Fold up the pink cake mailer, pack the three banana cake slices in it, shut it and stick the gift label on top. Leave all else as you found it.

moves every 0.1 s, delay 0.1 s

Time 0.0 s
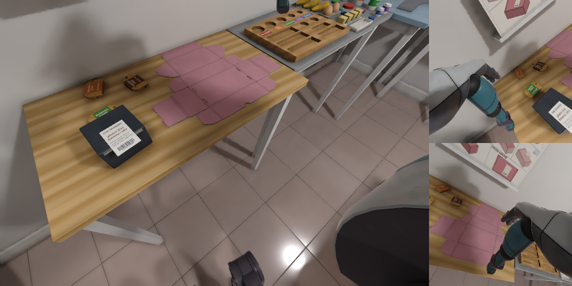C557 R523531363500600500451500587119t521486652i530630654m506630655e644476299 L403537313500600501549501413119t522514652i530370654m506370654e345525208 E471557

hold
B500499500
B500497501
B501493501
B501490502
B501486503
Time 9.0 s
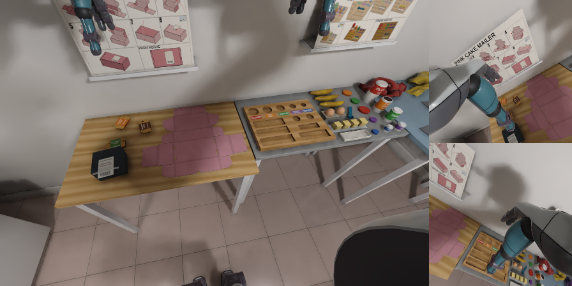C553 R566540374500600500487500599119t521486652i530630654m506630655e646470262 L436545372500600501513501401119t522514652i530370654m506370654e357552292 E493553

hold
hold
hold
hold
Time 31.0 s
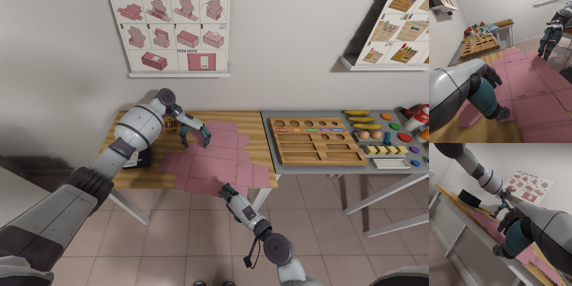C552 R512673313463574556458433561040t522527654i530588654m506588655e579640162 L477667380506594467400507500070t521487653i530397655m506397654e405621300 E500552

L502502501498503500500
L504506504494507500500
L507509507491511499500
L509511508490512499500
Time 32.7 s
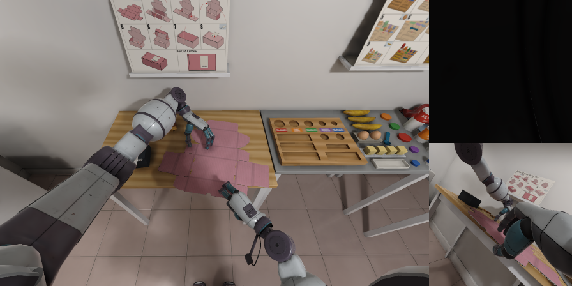C552 R512673316462574555457433560040t522527654i530588654m506588655e580641165 L480672384499589454402508517070t523487653i530397655m506397654e421614314 E500552

R511499511500495500500 L499511496499495499500t495500500
R514500509500494500500 L498511496499493499500
R515499509500494500500 L498511495499492499500t495500500
R515499510500494500500t498501499 L498511494499492499500m498500501
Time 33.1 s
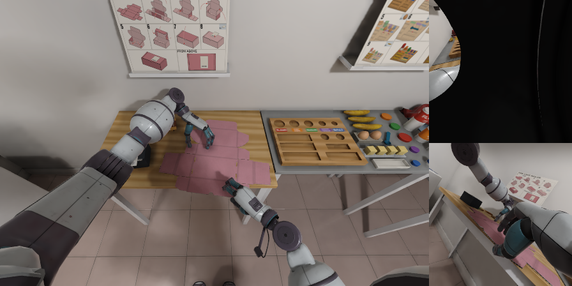C552 R517672319457574552452433557041t523527654i530588654m506588655e590641172 L480672383502589454401508510070t521487653i530397655m505397654e419615312 E500552

R514499510500494500500 L499511493499493499500
R514500509500494500500 L498512493499493499500
R510500504500495500500t498501500 L498512494499494499500t498500501m500500502
R502501495 Lt499500501
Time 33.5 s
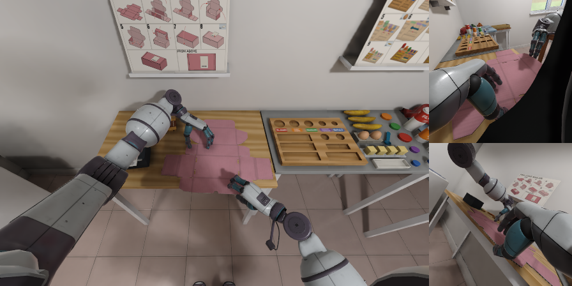C552 R522672322453574548448433553040t522528653i530588654m506588655e602640179 L480672382506589455400508501070t519487653i530397655m504396654e415618308 E500552

R497502491500499500500t498501500 L499512495t500501501m501500501
Lt501501501
Rt501500500 Lt502501500m501500500
hold
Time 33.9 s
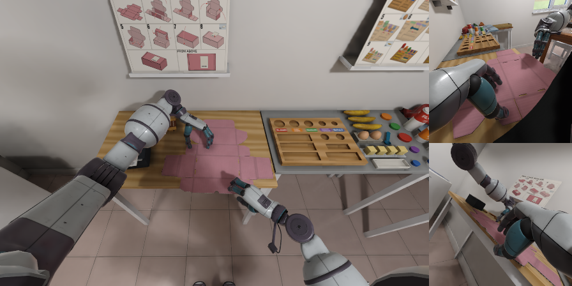C552 R522673319452574547447433552039t520528653i530588654m506588655e604638178 L480671383506589456400507500069t518486654i530397655m505396655e414619307 E500552

Lt503502500
hold
Lt503502500m500501500
R499499501 L499512494498499498500t504502500
hold
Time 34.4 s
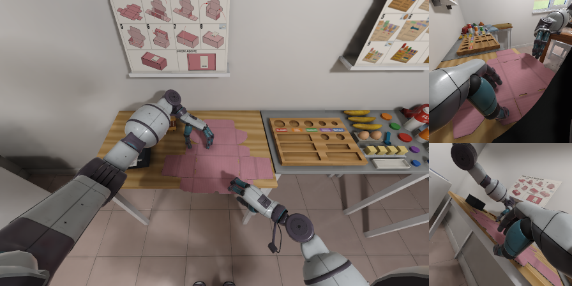C552 R522673319452574547447433552039t521528653i530588654m506588655e604638178 L480672382506589455400507500070t519487653i530397655m506396654e414619307 E500552

R499499501
hold
hold
R494504502500501500500
R489508503 Lt502501501m500500501
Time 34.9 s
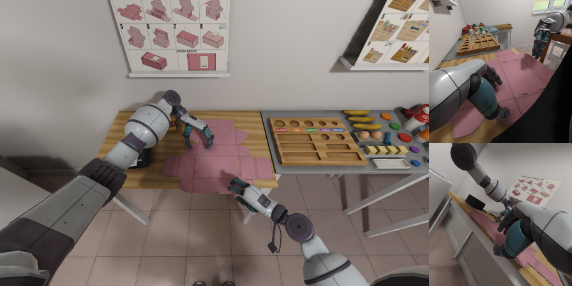C552 R521672319452574547447433552039t521528653i530588654m506588655e604638178 L480672382507589455400508500070t521487653i530397655m506397654e414619306 E500552

R485510504500502500500
R486509505500502500500
R489506509
R492502516 Lm499500501
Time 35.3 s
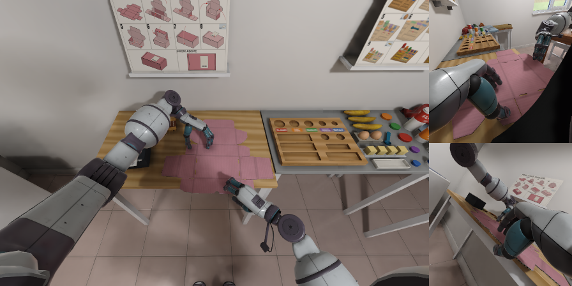C552 R517675321454574548448433553039t521528653i530588654m506588655e599641179 L480672382507589455400508500070t523487653i530397655m506397654e414619306 E500552

R494501520 Lt500502500
R495501520 L499511496t499502500
R497500512
hold
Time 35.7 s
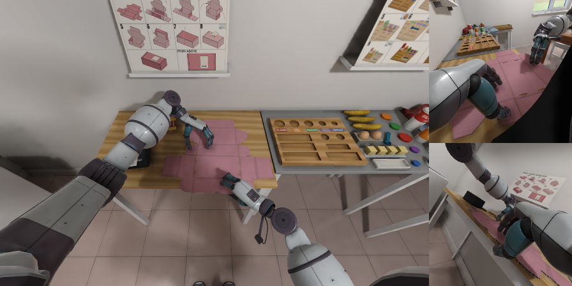C552 R514676327454574549448433553040t522527653i530588654m506588655e596645185 L480672382507589455400508500070t523488653i530397655m506397654e414619306 E500552

Lt498501500
R500501502
R500498502 Lt497501500
R500481502t499501500e495501498 L498512497
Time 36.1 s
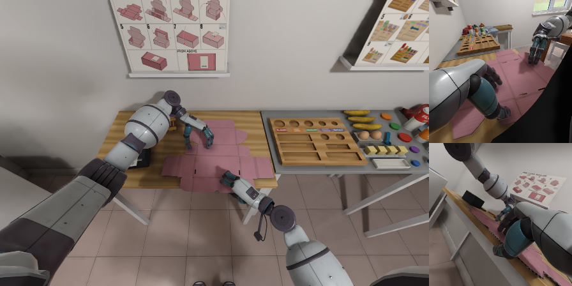C552 R514676328454574549448433553040t522527653i530588654m506588655e596645186 L480672382508589455400508500070t523487653i530397655m506397654e414619306 E500552

R499462503e490503497 L498513498
R499451509e485507504 L498514499t496501500
R499452516498500499500e482511514 L497515499
R500455526496500497500e478516529 Lt495502500
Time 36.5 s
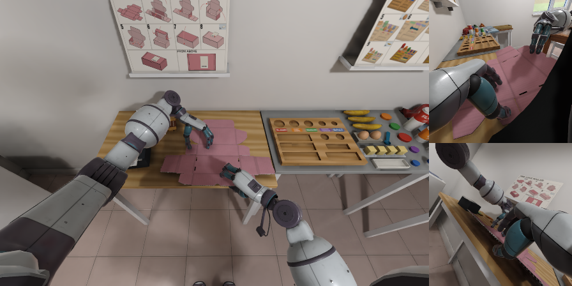C552 R513661331454574549448433553040t521527653i530588654m506588655e592647187 L480672383508589455400508500070t524487653i530397655m507396654e415619307 E500552

R499459533494501495500e476519543 Lt494502500
R498466538492502492500e474520556 Lt493503500m498501501
R497472542489502490500e475518567 Lt492503500
R496479544487503489500t499502500e476514575
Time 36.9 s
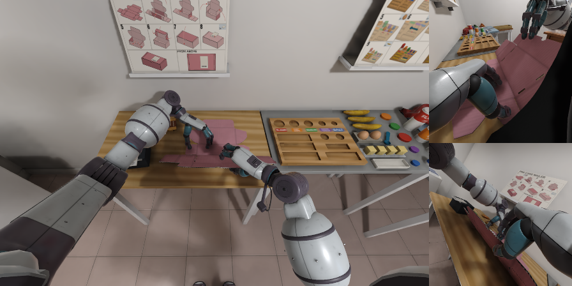C552 R513645343461582542444442559041t521527653i530588654m506588655e583654202 L479672383508589455400509500070t525486654i530397655m507396654e415619308 E500552

R496485545486505488500e491505580 Lt491504499m498501501
R497492544486506488500e504497581 Lt490504499
R498494545486506488500 Lm498502501
R498498544485506488500t499502500 Lt489504499
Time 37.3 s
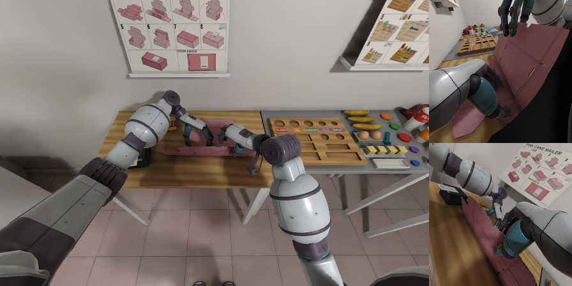C552 R513640359477593528441464573040t522527653i530588654m506588655e578656233 L480672383508589455400509500070t524486653i530397655m506396654e415619307 E500552

R497499544485505488500e497482575 Lm498502501
R498502544485505488500e506475573 Lt488504499
R500506546485506489500e500474568 Lm498502501
R500512548485507490500e491475561 Lt487504499
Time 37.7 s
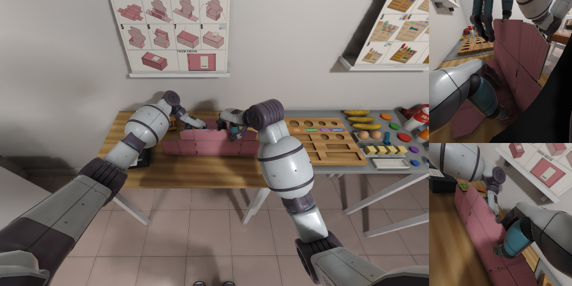C552 R513640375495600508444491582040t521528654i530588654m506588655e578650264 L480672383508589455400509499070t524487653i530397655m506396654e415619307 E500552

R499516547486507491500e498471557 Lt487504499
R499511532491505494500e505478538 Lt487504499
R501506514e506490515 Lt487504499
R500503502 Lt486504499
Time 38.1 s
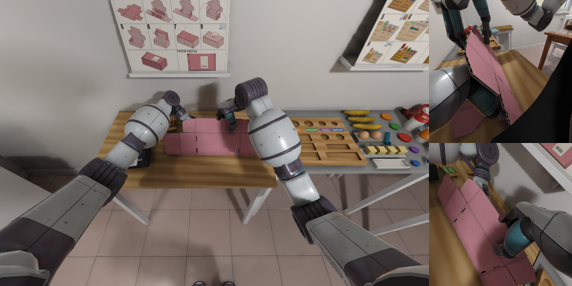C552 R514645389506599491451511586040t521528654i530588654m506588655e577639286 L480672383508589454400509499070t524487653i530397655m506396654e415619307 E500552

R500499499502499501500
R499494484506497504500t499501499 Lt486504499
R499489467511494507500 Lt486504499
R500490457514493509500 Lt485505499
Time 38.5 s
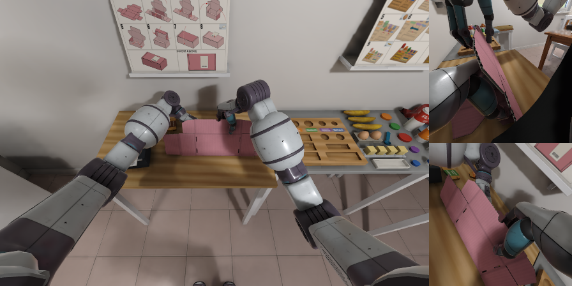C552 R514643385503600496448504586039t521528653i530588654m506588655e579640284 L480672383508589454400509499070t523487653i530397655m506396654e415619307 E500552

R501493458515493510500
R501498461515494511500 Lt485505499
R500501463514494511500t501500500 L497512499t485504498m499502501
R500503462514494512500 L493493495500495501500
